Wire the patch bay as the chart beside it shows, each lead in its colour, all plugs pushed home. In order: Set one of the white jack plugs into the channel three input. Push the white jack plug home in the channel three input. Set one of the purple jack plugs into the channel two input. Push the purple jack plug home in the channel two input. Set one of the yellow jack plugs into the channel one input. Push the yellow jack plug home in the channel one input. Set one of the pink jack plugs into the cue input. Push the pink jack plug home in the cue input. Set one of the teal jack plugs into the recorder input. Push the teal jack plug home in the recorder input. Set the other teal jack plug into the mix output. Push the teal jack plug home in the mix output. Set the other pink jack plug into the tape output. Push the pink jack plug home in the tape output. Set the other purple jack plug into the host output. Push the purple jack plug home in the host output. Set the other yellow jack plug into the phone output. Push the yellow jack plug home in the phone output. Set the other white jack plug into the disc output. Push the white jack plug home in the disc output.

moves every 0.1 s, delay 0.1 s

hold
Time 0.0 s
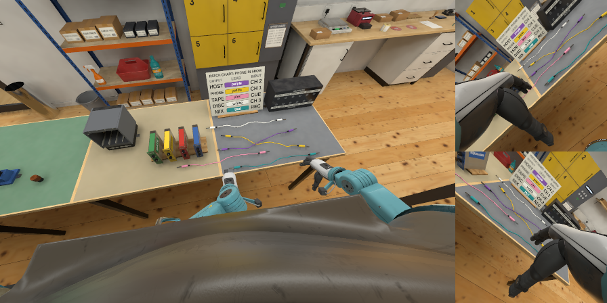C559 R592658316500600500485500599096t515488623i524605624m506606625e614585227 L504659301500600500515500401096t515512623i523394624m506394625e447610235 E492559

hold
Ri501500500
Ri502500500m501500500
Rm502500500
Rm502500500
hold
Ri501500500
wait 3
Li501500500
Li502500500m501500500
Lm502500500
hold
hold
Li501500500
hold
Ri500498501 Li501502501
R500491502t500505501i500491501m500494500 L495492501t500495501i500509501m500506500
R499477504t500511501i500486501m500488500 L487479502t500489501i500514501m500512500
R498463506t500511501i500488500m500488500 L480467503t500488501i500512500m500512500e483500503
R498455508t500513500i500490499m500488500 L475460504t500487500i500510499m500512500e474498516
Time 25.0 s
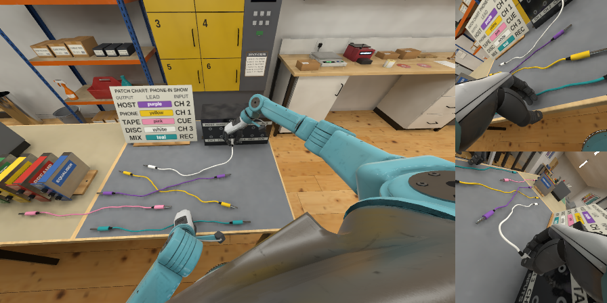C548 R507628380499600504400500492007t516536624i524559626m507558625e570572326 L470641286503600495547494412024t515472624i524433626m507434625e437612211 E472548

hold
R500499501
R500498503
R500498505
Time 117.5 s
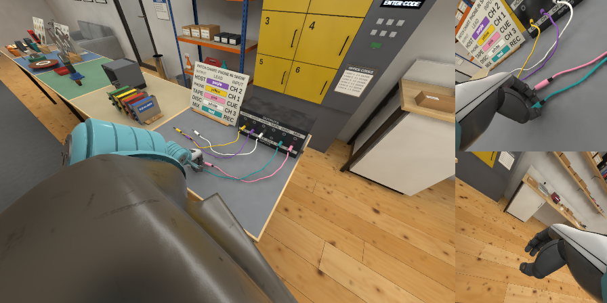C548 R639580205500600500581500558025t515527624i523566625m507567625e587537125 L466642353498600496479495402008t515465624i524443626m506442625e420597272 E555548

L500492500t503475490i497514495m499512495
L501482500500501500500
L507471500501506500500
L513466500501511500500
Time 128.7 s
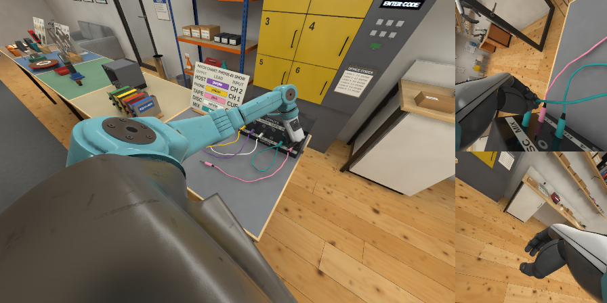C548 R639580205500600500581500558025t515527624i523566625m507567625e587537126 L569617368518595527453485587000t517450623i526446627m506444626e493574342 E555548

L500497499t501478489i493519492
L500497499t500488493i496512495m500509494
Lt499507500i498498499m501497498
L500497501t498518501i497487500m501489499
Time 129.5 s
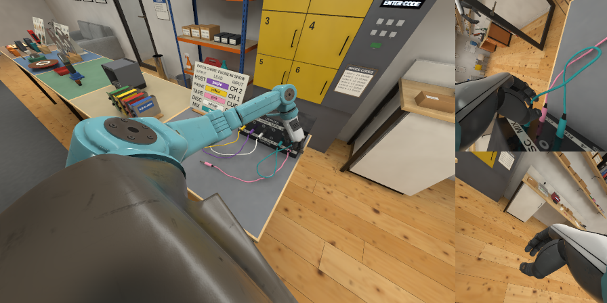C548 R639580205500600500581500558025t515527624i523566625m507567625e587537125 L569616367520594528452485586021t515471625i525436625m506434625e490575342 E555548

Li500501501m500502500
hold
Li500502500
L499496498
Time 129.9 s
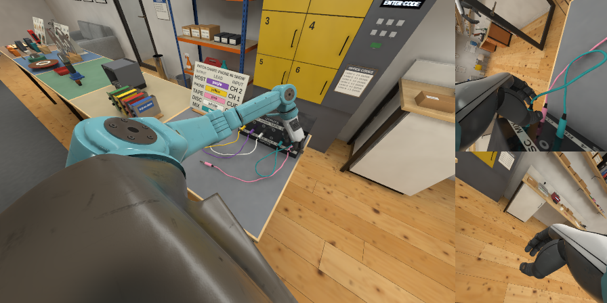C548 R639580205500600500581500558025t515527624i523566625m507567625e587537125 L569616367520594528452485586025t515473625i524432626m506433626e490575342 E555548

L497491495
L493485491
L489482487
L481482482500498500500
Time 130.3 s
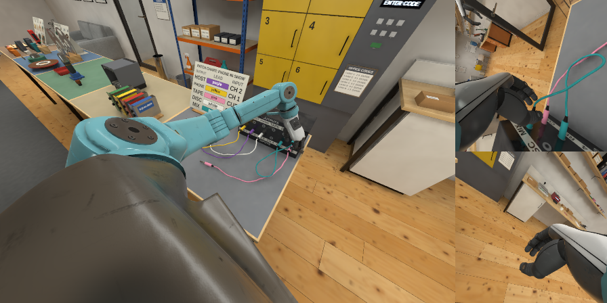C548 R639580205500600500581500558025t515527624i523566625m507567625e587537125 L567613365520594528452485586024t515473625i524434625m506434625e488575343 E555548

L472485479499494501500
L464493484498484501500
L459501491496475502500
L459507497495471502500
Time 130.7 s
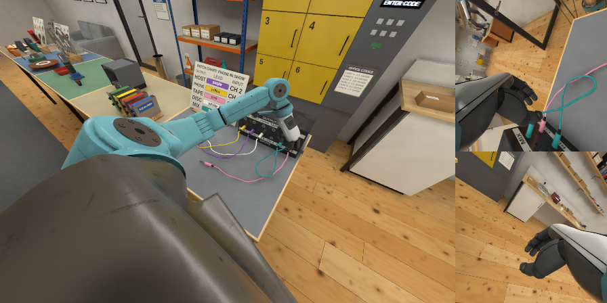C548 R639580205500600500581500558025t515527624i523566625m507567625e587537125 L556607357516594530442485580024t515473625i524434625m506434625e474578344 E555548

L463509500495470502500
L465509501495470501500
L466509502495470501500
L467509503495470500500e463499489
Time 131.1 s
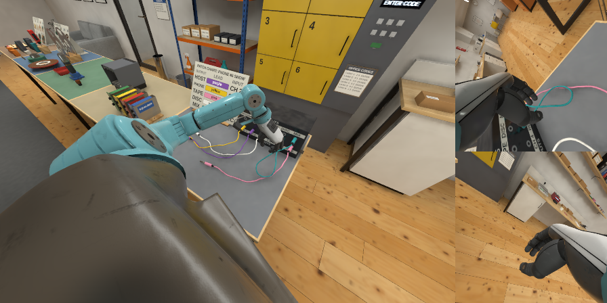C548 R639580205500600500581500558025t515527624i523566625m507567625e587537125 L539610356501596527413487548024t515473625i524434625m506434625e453579342 E555548

L469509503495470500500
L469509502495470499500
L468509502496470499500
L468509503496469499500e472506478
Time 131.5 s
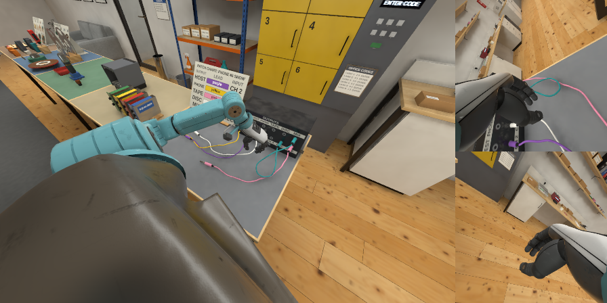C548 R639580205500600500581500558025t515527624i523566625m507567625e587537125 L526614357492598519401490512024t515473625i524434625m506434625e437579336 E555548

L468509502496469498500e476512473
L467509502496470498500e478515469
L466510502497470498500
L465510503497470497500
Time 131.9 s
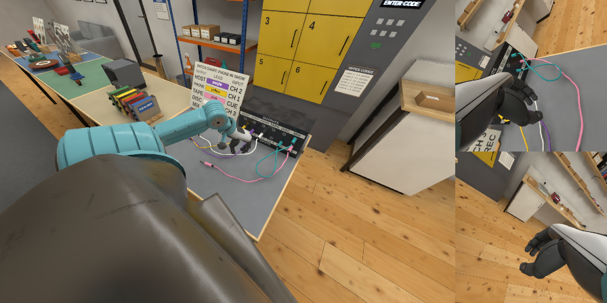C548 R639581205500600500581500558025t515527624i523566625m507567625e587537125 L511618358489599507408493463024t515473625i524434625m506434625e426583325 E555548

L464510502497470497500
L463512502498470497500
L461515502499471497500
L462518501499474497500
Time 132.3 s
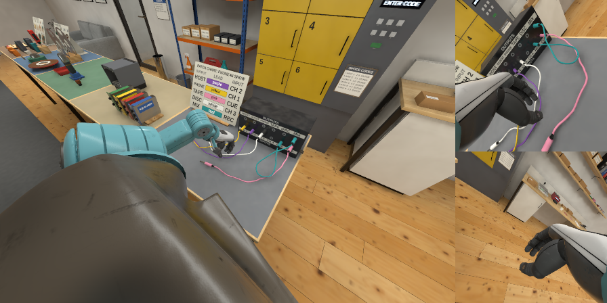C548 R639581205500600500581500558025t515527624i523566625m507567625e587537125 L495622358493600499433495426024t515473625i524434625m506434625e419589308 E555548

L465520501499479497500
L474521501500488499500
L483519501
L492512500
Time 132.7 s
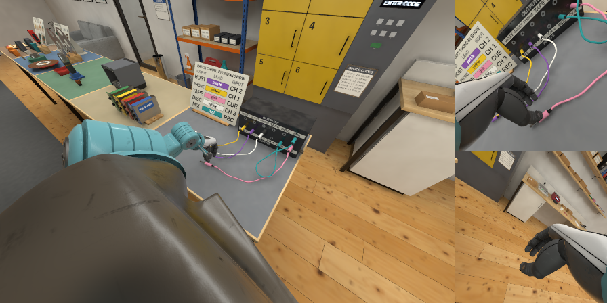C548 R639581205500600500581500558025t515527624i523566625m507567625e587537125 L481631359499600496458496409024t515473625i524434625m506434625e416593292 E555548

L497504500500500500500
hold
L500500500
L501502500
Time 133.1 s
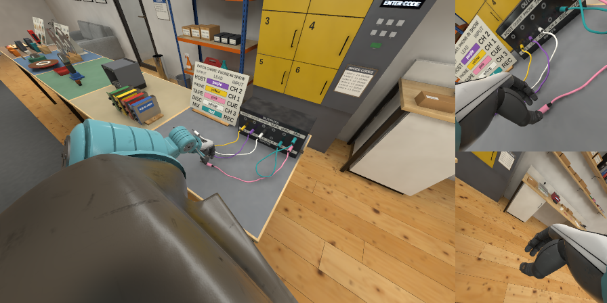C548 R639581205500600500581500558025t515527624i523566625m507567625e587537125 L479633359498600496458496409024t515473625i524434625m506434625e416593290 E555548

L502510500
L503517500
L502519500
L501516500
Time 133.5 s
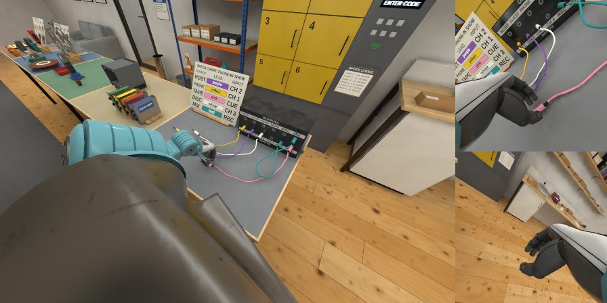C548 R639581205500600500581500558025t515527624i523566625m507567625e587537125 L479638359498600496458496409024t515473625i524434625m506434625e417594289 E555548

L501511500
L500507500
hold
hold
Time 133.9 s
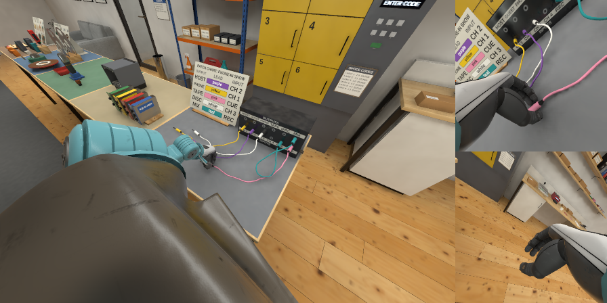C548 R639581205500600500581500558025t515527624i523566625m507567625e587537125 L480643359499600497458496409024t515473625i524434625m506434625e418595288 E555548

Lt500497500i500502500m500503500
Lt500495500i500505500m500505500
Lt500495500m500505500
Lt500495500i500505500m500505500
Lt500495500i500505500m500505500
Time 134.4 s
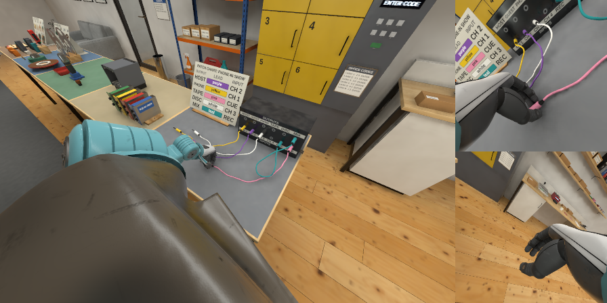C548 R639581205500600500581500558025t515527624i523566625m507567625e587537125 L480642359499600497458496409015t515468625i524438625m506439625e418595288 E555548

Lt500495500i500505500m500505500
Lt499500500i500506500m500500499
Lt500494498i500503499m500503498
Lt501484494i499506497m499507496
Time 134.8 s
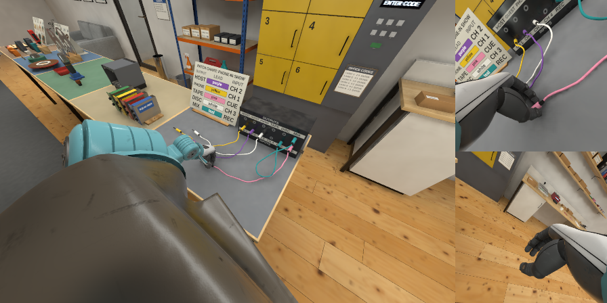C548 R639581205500600500581500558025t515527624i523566625m507567625e587537125 L480642359498600497458496409011t515468625i524442626m506441626e418595288 E555548

Lt503474490i498510496m499512495
L500500500t503473489i497512495m499513494
L500492500
L501482500500501500500
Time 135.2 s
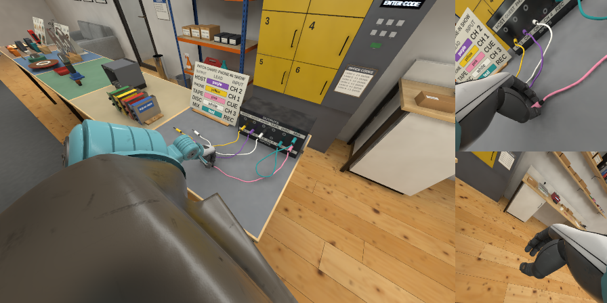C548 R639581205500600500581500558025t515527624i523566625m507567625e587537125 L479642359498600496458496409007t515464624i524442625m506442625e418595288 E555548

L505472501501507500500
L510467501501513500500
L515467502500517500500
L519471503500519500500
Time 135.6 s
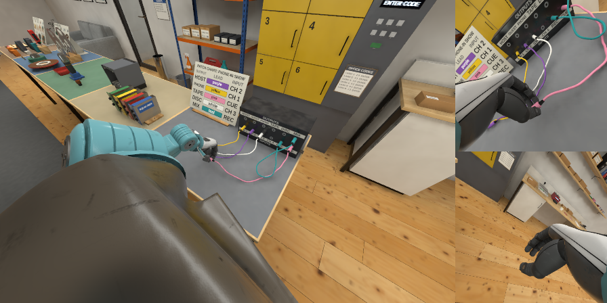C548 R639581205500600500581500558025t515527624i523566625m507567625e587537125 L481632359498600498450497414007t515464624i523442625m506442625e415591293 E555548

L523476504500519500500
L525480504501519500500
L525483504501520500500
L525484504500520500500
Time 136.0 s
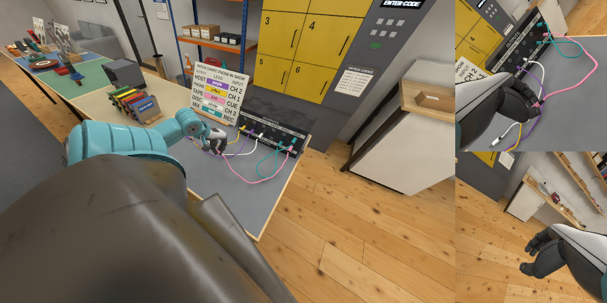C548 R639581205500600500581500558025t515527624i523566625m507567625e587537125 L492620361497600499425497434007t515464624i523442625m506442625e414585307 E555548

L524485504500519499500
L524486504501519499500
L524487503501520500500
L525487503500520500500
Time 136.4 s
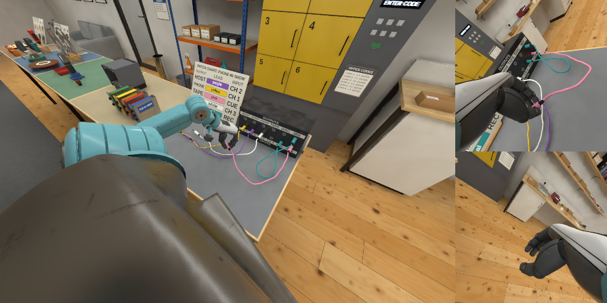C548 R639581205500600500581500558025t515527624i523566625m507567625e587537125 L503614363497600501409498459007t515464624i523442625m506442625e418579320 E555548

L525488504500519499500
L526490504500519499500
L526492504500519499500
L526493504501519499500
